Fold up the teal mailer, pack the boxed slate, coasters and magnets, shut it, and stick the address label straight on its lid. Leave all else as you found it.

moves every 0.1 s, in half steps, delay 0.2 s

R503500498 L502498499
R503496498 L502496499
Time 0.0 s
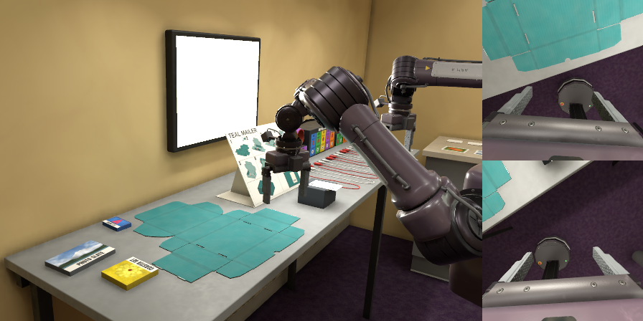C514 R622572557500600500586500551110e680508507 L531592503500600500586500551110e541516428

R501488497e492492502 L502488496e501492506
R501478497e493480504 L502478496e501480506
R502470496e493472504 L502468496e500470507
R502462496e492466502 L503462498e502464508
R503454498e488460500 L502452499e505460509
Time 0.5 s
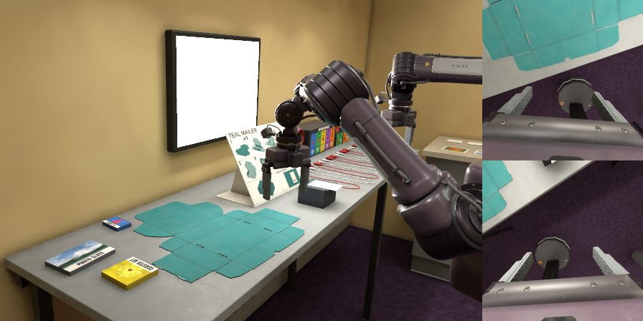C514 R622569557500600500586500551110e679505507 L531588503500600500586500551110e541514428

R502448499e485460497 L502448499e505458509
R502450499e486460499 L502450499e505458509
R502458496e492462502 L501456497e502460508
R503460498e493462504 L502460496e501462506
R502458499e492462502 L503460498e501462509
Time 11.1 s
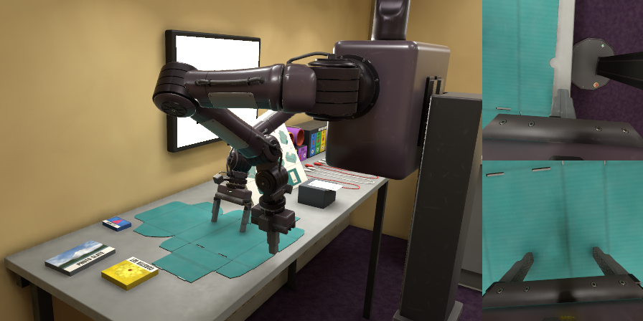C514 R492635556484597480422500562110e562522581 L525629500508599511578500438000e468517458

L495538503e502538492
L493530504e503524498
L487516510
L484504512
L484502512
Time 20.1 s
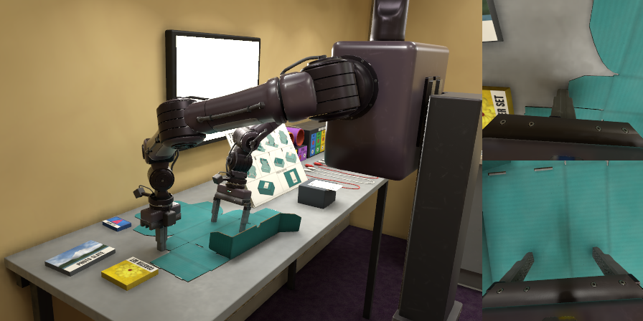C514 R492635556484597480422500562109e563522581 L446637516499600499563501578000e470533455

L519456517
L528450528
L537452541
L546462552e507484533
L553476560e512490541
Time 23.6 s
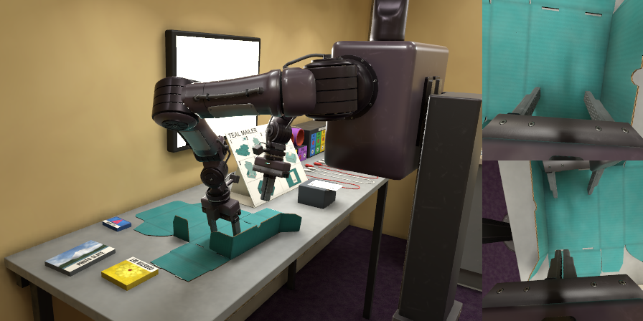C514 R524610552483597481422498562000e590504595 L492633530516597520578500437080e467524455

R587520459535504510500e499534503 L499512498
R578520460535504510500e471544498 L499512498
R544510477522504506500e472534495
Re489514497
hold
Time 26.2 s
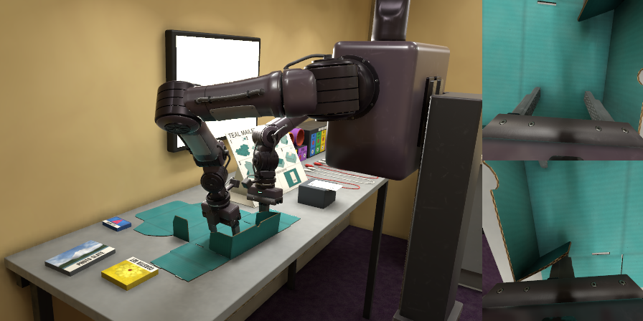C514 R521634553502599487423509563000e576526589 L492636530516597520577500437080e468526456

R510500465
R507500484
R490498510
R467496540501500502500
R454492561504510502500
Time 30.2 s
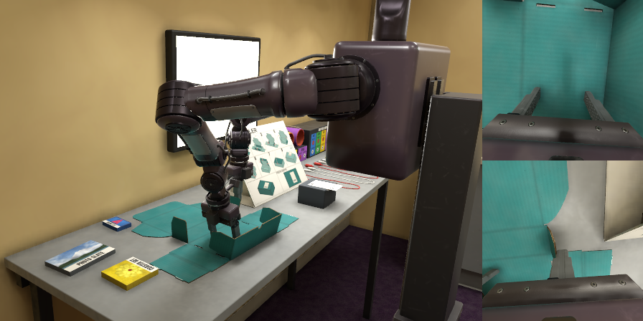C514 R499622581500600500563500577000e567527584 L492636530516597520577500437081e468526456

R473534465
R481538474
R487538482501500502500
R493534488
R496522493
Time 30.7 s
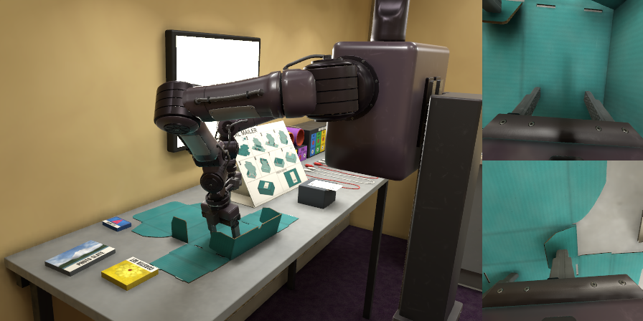C514 R490629570500600500563500577000e558532574 L492636530516597520577500437081e468526456

R500504500
R506478506
R514458513
R520446523
R524442526 L502512499501500502504
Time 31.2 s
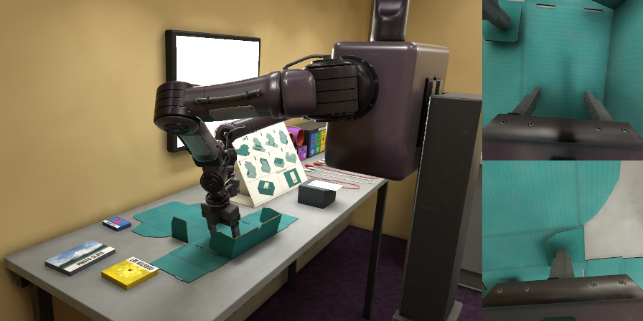C514 R489631569500600500563500577000e558532575 L492636530516597520577500437081e468526456

R519434521e518460527
R513434515499500498515e510452517 L503508501500500500521
R507452517498500497500e493464504 L507494505
R502474520494500494530e483476491 L516478512502500499530
R500484521493500492500e476480482 L529480527505500497500
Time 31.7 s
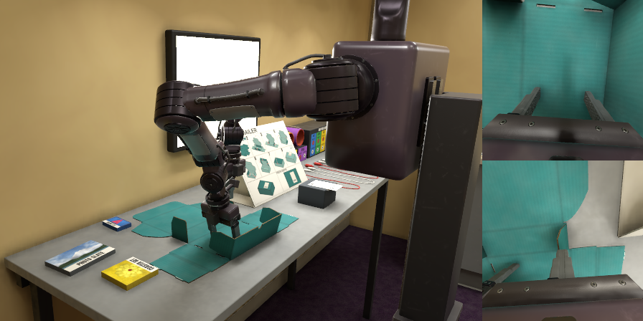C514 R493614575500600500563500577000e563522582 L492636530516597520578500437087e468526456

R501484518494500494500e473478481 L540494537507500496500
R503490510e483486487 L540508533505500497500
R504494502e491498492 L529514527503500498500
Re492506493 L515520514
L504522502
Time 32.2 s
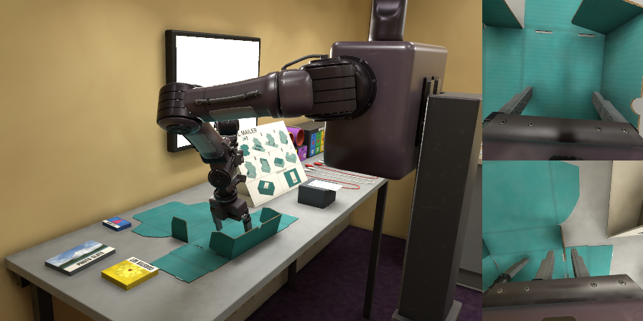C514 R493611580505600495563500577030e560517580 L499634538519595523577500437110e470527460

L501520497
hold
hold
R501502502
hold
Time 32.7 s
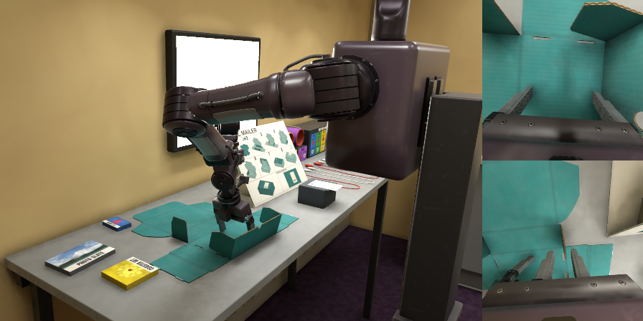C514 R493610579505600496563500577030e560518579 L501636540520595524577500437110e471529462

hold
R501500502
R502500503
hold
hold
hold
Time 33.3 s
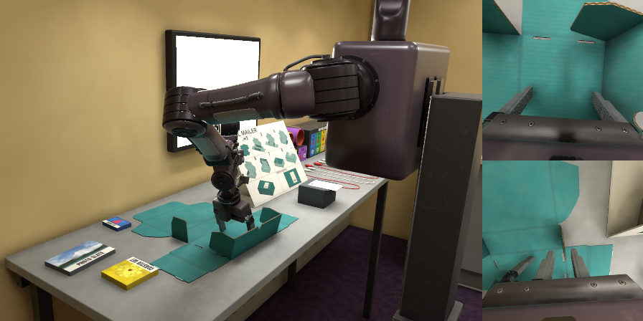C514 R493611579505600496563500577030e560518579 L501636540520595524577500437110e471529462

R500524504495498491495e466510464
R499546510488496484500e434524425
R494550506490496487500e434538418
R493548500495498496500 L501520497
R496536498500500500495
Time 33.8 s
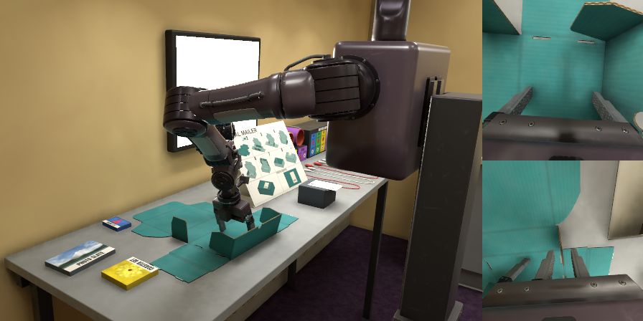C514 R493617581512599490562500578030e553520572 L501636540520595524577500437110e471529462

R503514501500500500495
R505500501500500500495
R505500501500500500495
R504500500500500500495
R503500498500500500495
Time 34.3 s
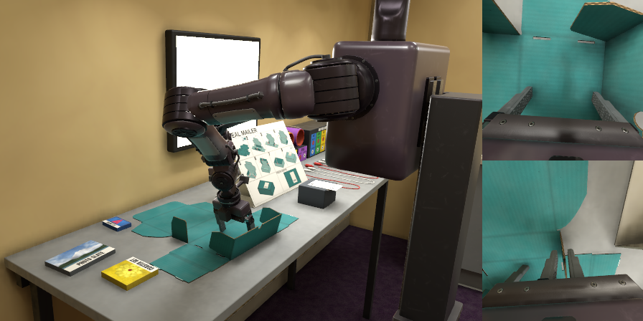C514 R492623581514598489562500579015e547527562 L501636540520595524577500437110e471529462

R504500500500502500496
R504500500500500500497
hold
R504498500500500500497
hold
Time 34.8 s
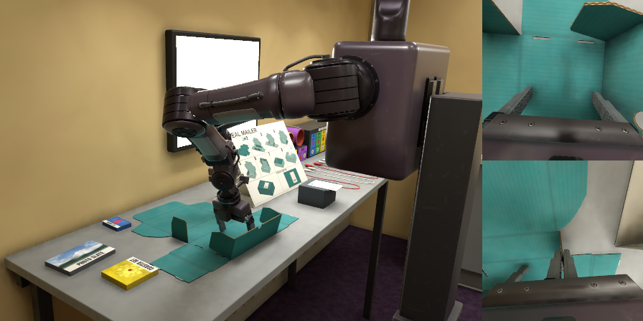C514 R492623581514598489562500579004e547527562 L501636540520595524577500437110e471529462

hold
R515494494
R524486482e530470548
R536480470499500498505
R546480464
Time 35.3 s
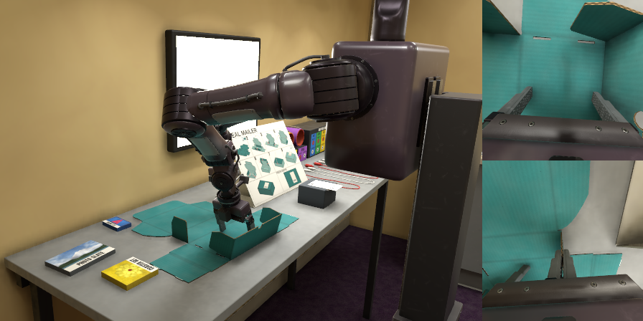C514 R492623580512599490562500578002e548526565 L501636540520595524577500436110e471529462

R549486460495500496505
R548494459495498496500
R544502463500496500500
R540510465507496508500
R538518469513498518500
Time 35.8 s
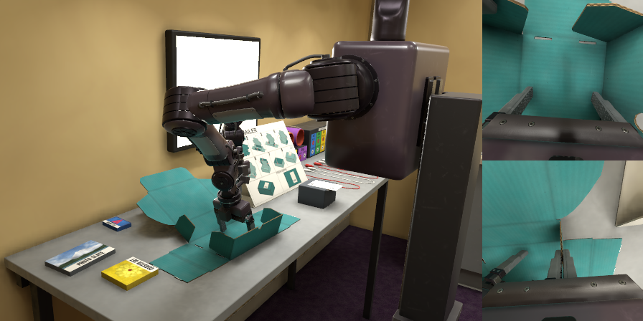C514 R502619572510599493563500578003e562519581 L501636540520595524577500436108e471529462

R535524473519498526500
R532528475524496530500
R527532478526498533500
R521536481526498533500
R517542486525498532500
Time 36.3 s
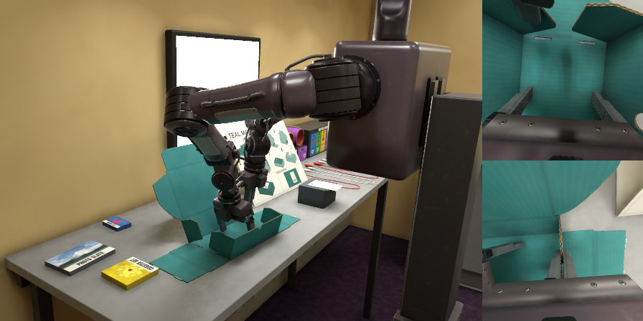C514 R509622566485598512562500578003e575520590 L501636540520595524577500436108e471529463

R506546494515498519500
R493550504501498502500
R484550512493500492500
R484546516491500489500 L502522496501500502478
R487534514492500491500 L502502492500500504500
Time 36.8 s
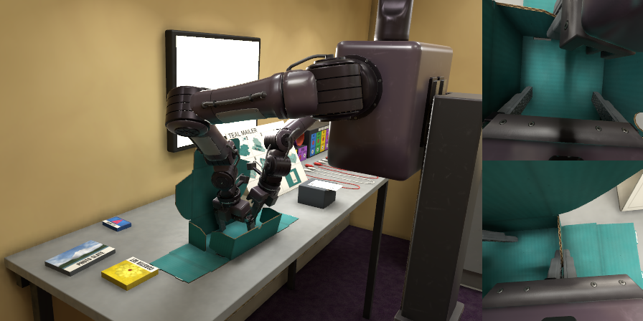C514 R511632564469592524562500578003e580528590 L501635540520595524577500437110e471529463

L502470487498500508460
L501438490500498512460
L499422491500498512460e489446493
R513514495 L498424485498496513460e491446492
R528516484 L494428481497492511460
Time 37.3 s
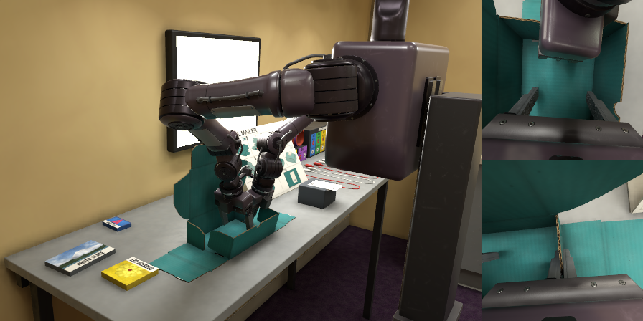C514 R509635565473594521562500579003e578529590 L501627538514596523578504438080e470525461

R532516479 L479444464500478507461
R525518483 L464464438502458503460
L452480421502444499465
R514518492 L447492415502440496470e487496408
L445496416503440498500
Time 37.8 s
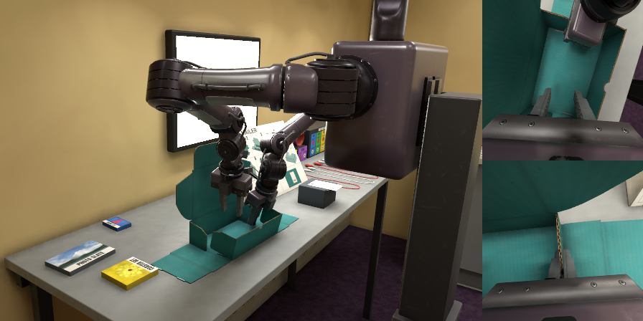C514 R512635563472594522562500578003e580529590 L494612527501597524590509458034e466515451

L444498419503438498494
L445500421502438496500
L445502421501440497495
L443512424500442496500e515504434
L441526430499442494500e515506450
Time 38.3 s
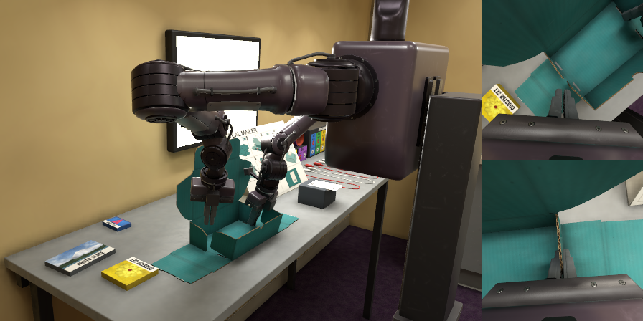C514 R512635563472593522562500578003e580529590 L479611504489596525598507517000e465515424

L439540438495446491500e510512469
L442552443494450490500e506514487
L442556448494452490500
L443554450493452488500
L458538462493464492500
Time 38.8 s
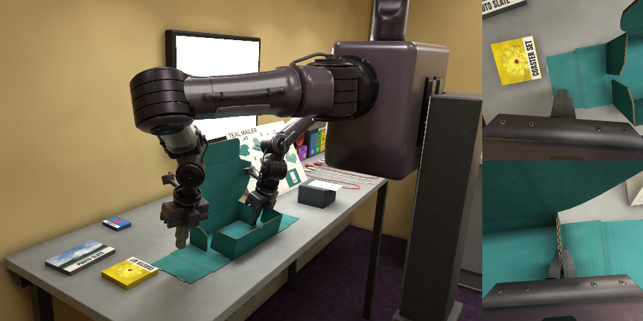C514 R512635563472593522562500578003e580529590 L462621486487598514577501564000e468517410

L484516484
L502502499500498500500
hold
hold
hold
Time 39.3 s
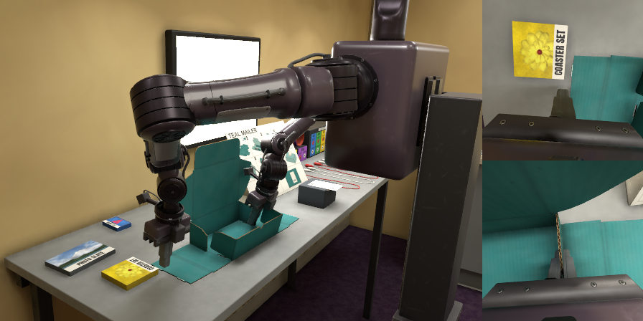C514 R512635563472593522562500578003e580529590 L454628480489599509562500579000e469520410

hold
L502498503
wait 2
R512516493498498497490 L503502501
R512516493500498496500 L503520501
R512516493501500495500 L504538500500498500500
R510516494503500494500 L505540501
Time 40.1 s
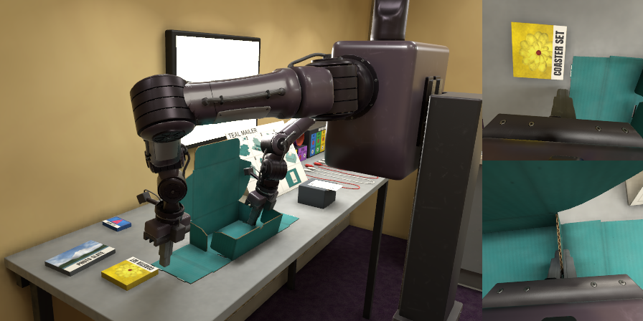C514 R512635563472593522562500578003e580529590 L454628480489599509562500578000e469520411

R511518496505498493500 L505530504
L508516509
L513504515
L513502515
L510500510
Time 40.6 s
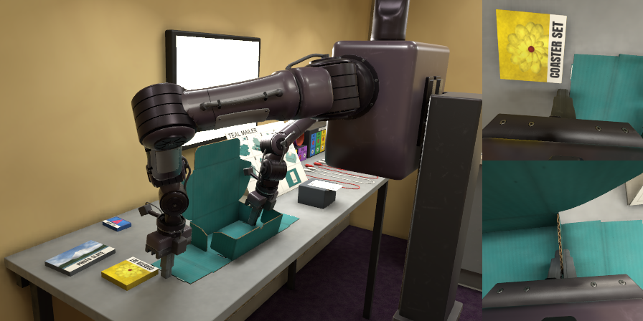C514 R512635563473593523562499578002e579530590 L455637481489599508561500579000e468525415

L511488512506502494500e500494496
L512474514515502489500e503484482
L517460522523504484500e510484462
L522452531529506479500e514484455
L529454546532508475500e512494468
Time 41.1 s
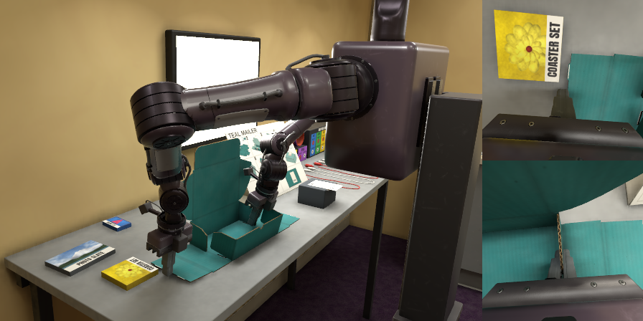C514 R512635563473593523562499578002e580530590 L456634482493599514561494579000e469522410

L532462560531506478500e505500488
L534478568524504482500
L531498565514504488500
R505518497503498494500 L515522538
L506542510
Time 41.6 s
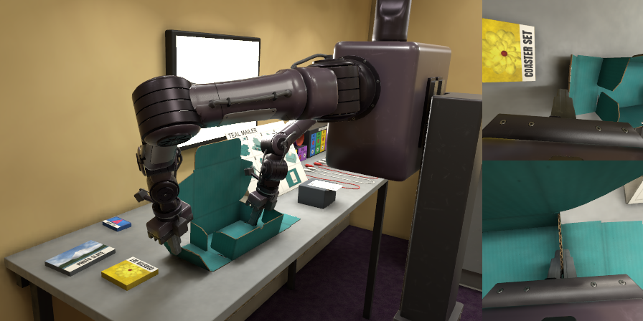C514 R513635563473593523563499578003e580530590 L462624492510593535561466572000e470521406

L506540506504500500500
L510524510504500500510
L510494513502500499508
L512466516503502498527
L519450526507502496500
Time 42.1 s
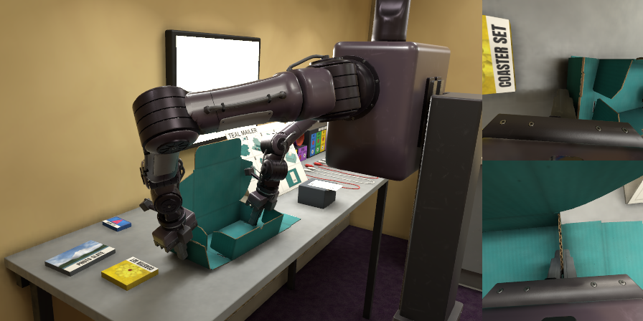C514 R513635563473593524563499578003e579530590 L464632497512592538561463570000e469525411

R505518497 L526446533507502496535
L528450537509502499500
L528460541514502504533e499488498
L530476545516500507500e499500503
L531490547515500510500e498506508
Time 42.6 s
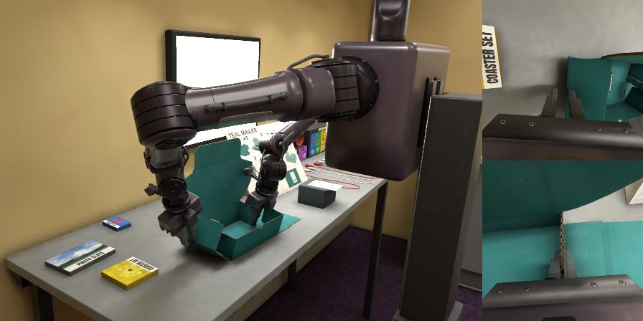C514 R512635563474593524563498577004e579530589 L468621503515589542561458567027e469523409

L531500547511498519500e495512519
L530508545503496529500
L528516537491488540500
L528524532483482547500
L526544522478480545500
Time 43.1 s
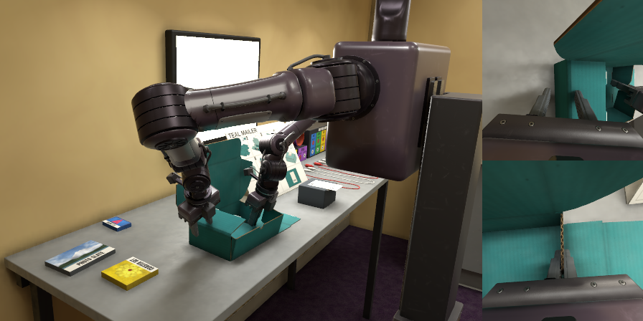C514 R512635563474593524563498577004e578530589 L476618514501586551566461564044e468524412

L521562513475480537500
L512574505479486524500e507548597
L501586490481494511485e513540562
R497502502500500500500 L497502502500500500500
hold
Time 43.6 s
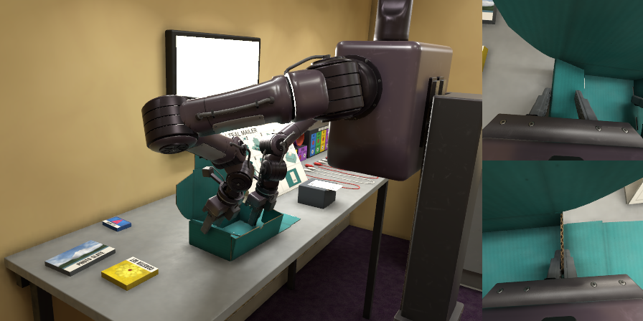C514 R512635563473593524563498577003e578530589 L481621520463584538562492578045e466531434

hold
hold
L505504501498502501503
hold
hold
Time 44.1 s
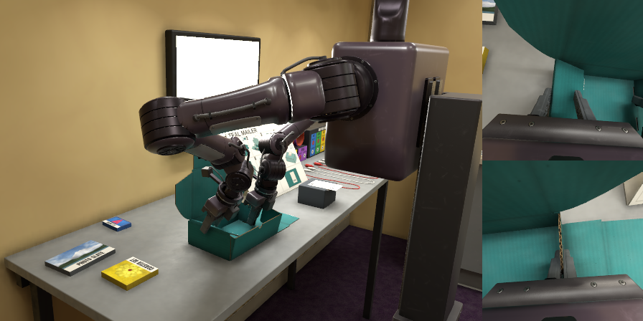C514 R511635564473593524564499577003e579530590 L480621520463584538562492578041e466531433

R504502495 L505502501
hold
hold
L502504499
hold
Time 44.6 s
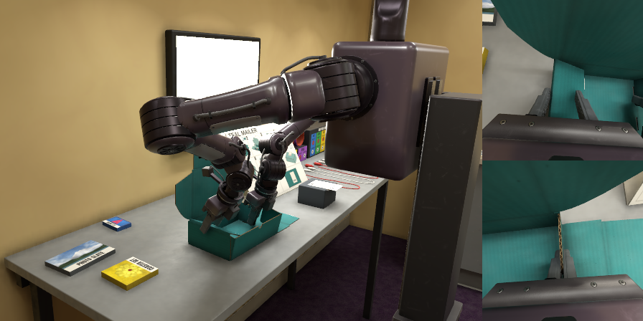C514 R511635563473593524564499577003e579530590 L480621521463584538562492578045e466531433

hold
R504506495 L502506496495502499500
R504510495 L504510495488504500500
R504514495 L504516495488504500500
R505516497 L503524494493502500500
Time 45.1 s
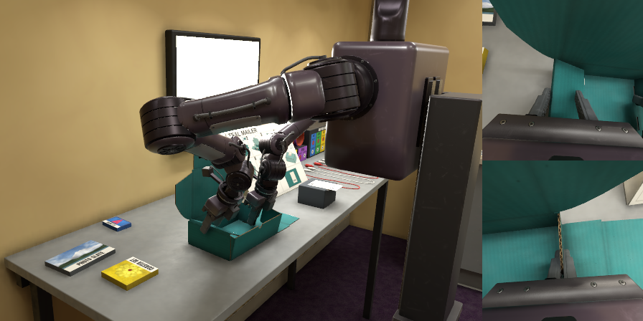C514 R511635563473593524564499577003e579530590 L480621521463585537563493578045e466531434

R505518497 L501530495496500500500
L503536494494498501500e505514520
L500534493e504510519
hold
hold
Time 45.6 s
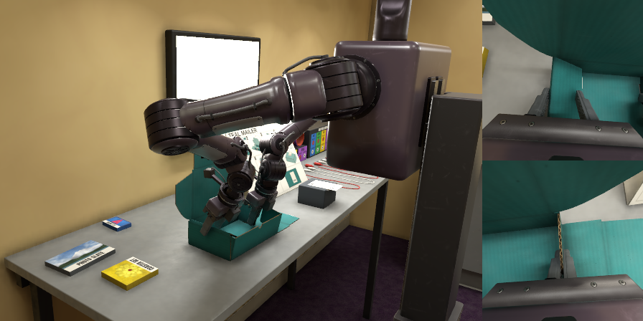C514 R511635563473593524564499577003e579530589 L480623521461586534563498578048e467533438

hold
L500526493495502499496
L500526493495502499509
R504518495504496500506 L500520493
R502518496508496507500 L500510493
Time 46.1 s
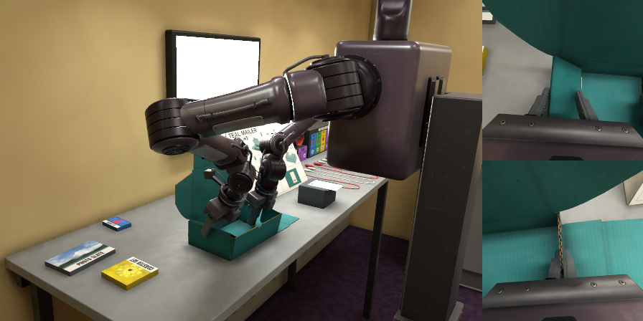C514 R511635563473593524564499577003e579530589 L480623521461586534563497578047e467533438

R502518496513496511500e511524498 L500506493493500500490
R503520498518496515500e515530498 L500506493496500500509
R503520498514498513500
R505522497509500508506
hold
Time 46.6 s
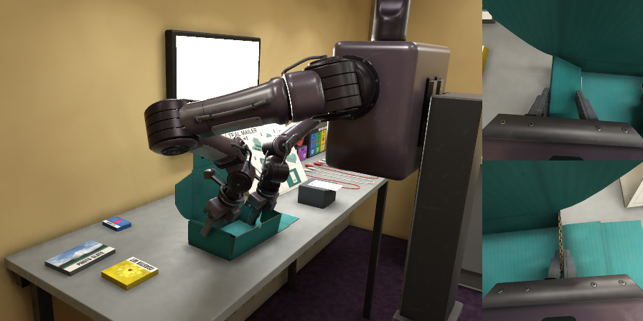C514 R511635564468590528563499577004e581533590 L480624521462586533563498578047e467533438

R504522495507500508500
hold
L501506495497502499490
hold
R506522494
hold
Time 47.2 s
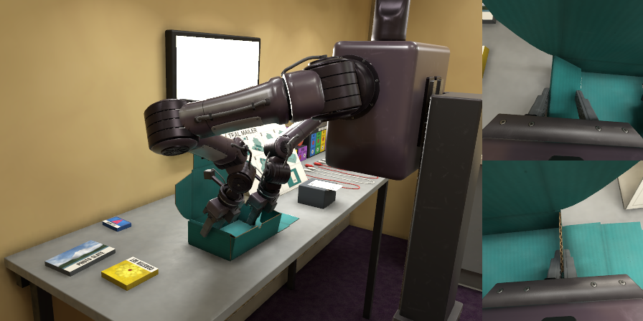C514 R511635564466589529563499577003e582533590 L480624520461586533563498578046e467533438

L501504495
R506522494506500506490 L502510496497500499500
L502514496496500500503
R500500500500500500500 L500500500500500500500
hold
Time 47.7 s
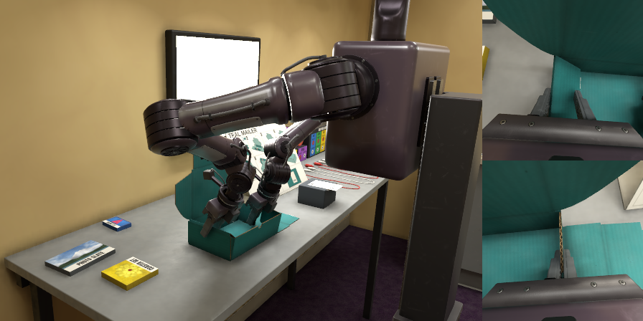C514 R511635564466589529563499577003e582533590 L480624520461586533563498578041e467533438

hold
L501500497
hold
R503502498 L501500497500500500497
R505508497505496504500 L502508496498500501508
R507518496506494506500 L501520495
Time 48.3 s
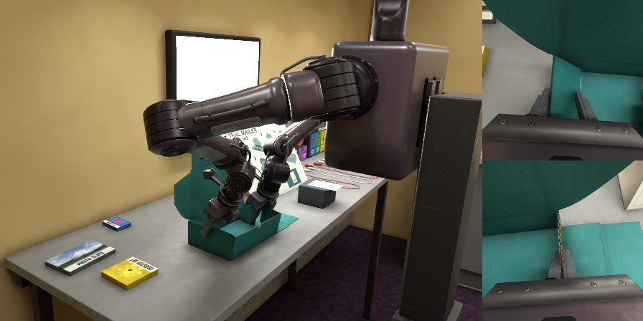C514 R511635564466590528563499577002e583533590 L480624520462586533563498578045e467533438

R509518495506494506500 L500528493498498501500
L502534492497498499508
R506518494 L501540490
L499544487493500500490
L495540482493498500490
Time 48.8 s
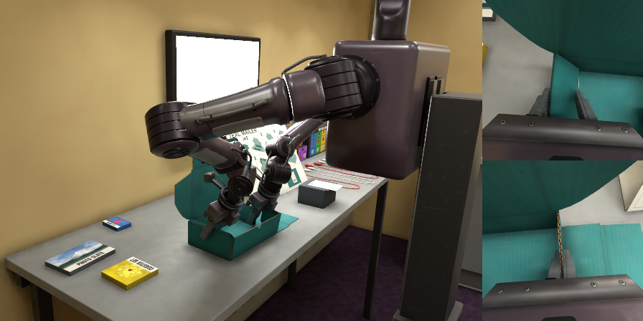C514 R511635564465589528561500579002e583533591 L480626520460585533561498579046e467534438

L493536479492500498490e500504504
L490532474492500498490
L486530471493500500490
L486528471491500501490
L488526470489500502490
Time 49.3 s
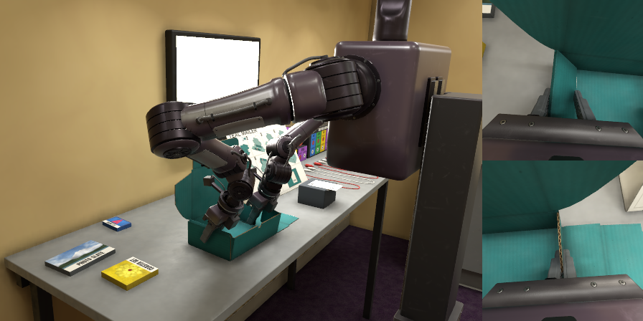C514 R511635564464589527561500579002e583533591 L480628520460585534561497579041e467534437

hold
hold
L490522478492498502490
L491520480491498501490
L492518482493500500490
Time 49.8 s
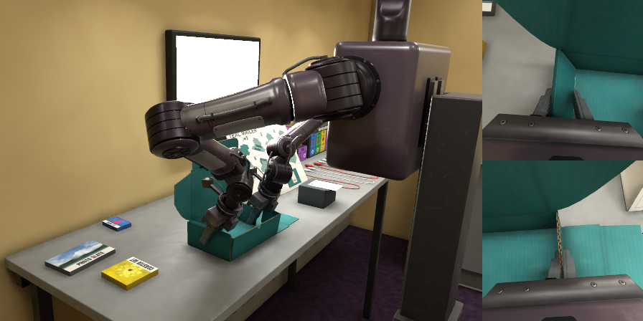C514 R511635564464589527560500580003e584533591 L479629518461586534562497579036e467534436

L492518482494500501490
L493516483494500501490
L493514483494498501490
L494514485494498501490
L494514485496500500490
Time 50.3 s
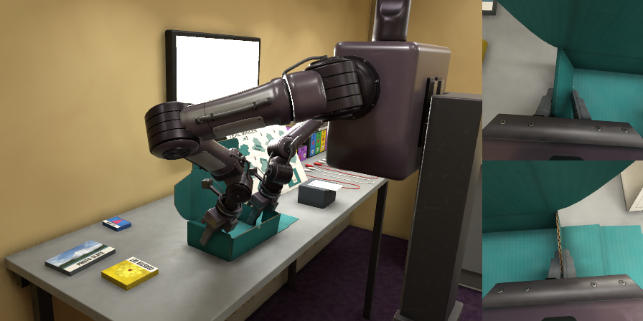C514 R511635564463589527560500580002e584533591 L479630518461586533562498579031e467534436

L495512487496500500490
L495512487496498500490
L496512489496498500490
L496510489497498502490
L497510490497500502490
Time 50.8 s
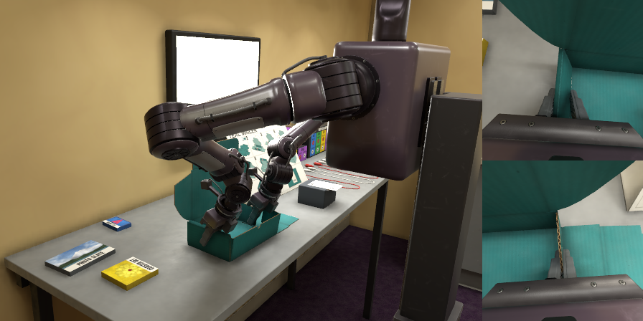C514 R511635564463589527560500580002e584533591 L478630517461586532561498579025e467535436

L497508490497500502490
L499508491496498500490
L499508491496498500490
L500506493497500502490
hold
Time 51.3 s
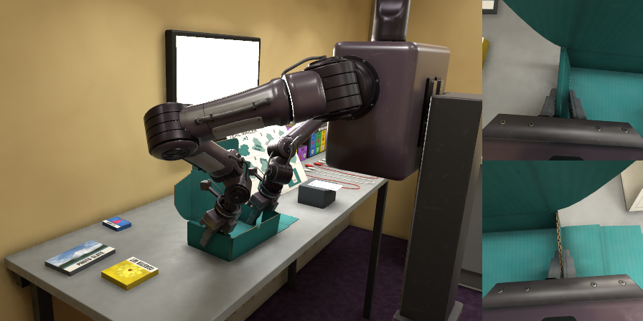C514 R511635564463589527560500580002e584533591 L478631517461586532561499579020e467535436

hold
hold
hold
hold
L502506496498498501492
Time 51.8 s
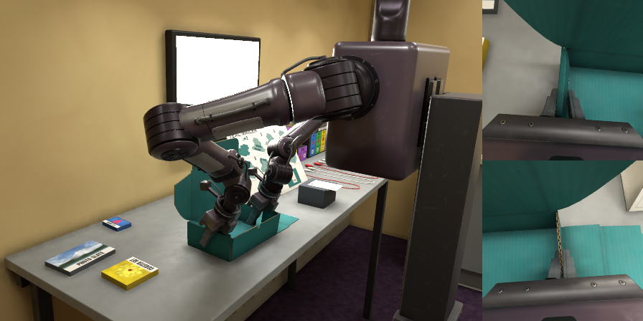C514 R511635564463589527560500580002e584533591 L478631516461586532562499579018e467535436

L503504498498498501493
L503504498498500501493
hold
R504518500 L504506500
L504508500500500500495
